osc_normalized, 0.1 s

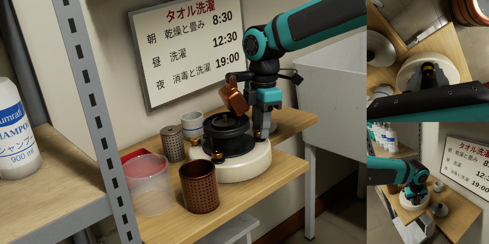R 657 -6 74, 5 13 -99, -92 39 0, 31. Camera 59 667 518, 74 -54 -40, -64 -75 -16

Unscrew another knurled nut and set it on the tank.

[-0.001, 0.002, 0.000, 0.000, 0.001, -0.297, 0.43]
